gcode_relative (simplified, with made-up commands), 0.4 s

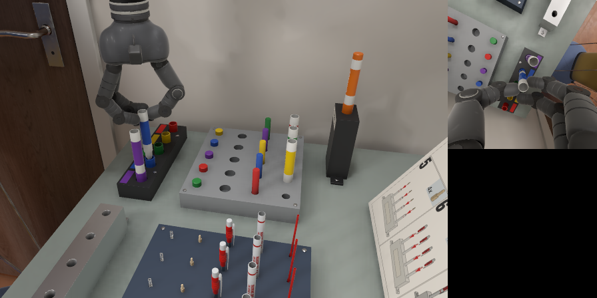R 533 7 97, 0 -3 -100, -100 -9 1, 1, tips 0 -15 159, 15 16 161, -15 1 155. Camera 633 -598 418, 6 83 -55, 100 -8 -1

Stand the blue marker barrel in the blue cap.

G91 G1 X-1.2 Y1.3 Z0.0 A0.0 B0.0 C0.0 S0.0
